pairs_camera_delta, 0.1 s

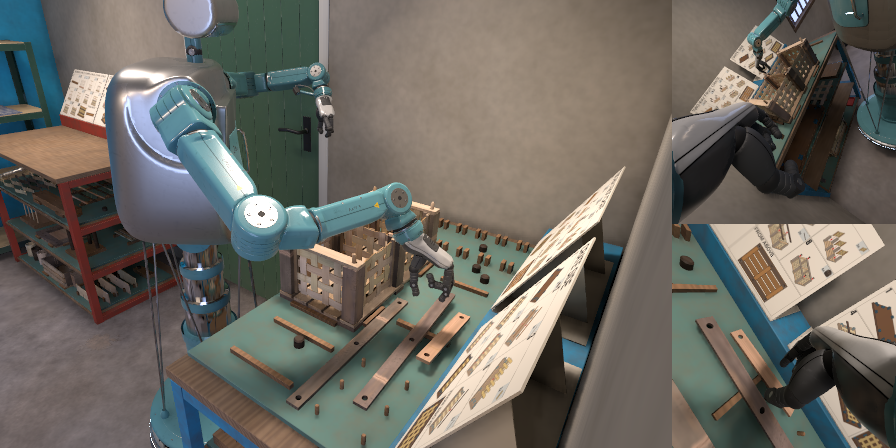R 202 150 941, -6 94 35, 94 17 -29, 25, tips 15 19 125, 15 74 125, 6 44 74. L -41 -307 1536, -2 90 43, -36 -41 84, 25, tips 17 -19 107, 17 -75 107, 6 -43 74. Base. Camera 655, 2 -90 -43

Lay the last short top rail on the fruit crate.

R: position x=+13 y=+23 z=-11 rotation rx=-0.8 ry=+9.0 rz=+3.2 grip=-1 thumb thumb_x=+0 thumb_y=+0 thumb_z=+0 index index_x=+0 index_y=+0 index_z=+0 middle middle_x=+0 middle_y=+0 middle_z=+1 | L: position x=+0 y=+0 z=+0 grip=-1 thumb thumb_x=+0 thumb_y=+0 thumb_z=+0 index index_x=+0 index_y=+0 index_z=+0 middle middle_x=+0 middle_y=+0 middle_z=-1
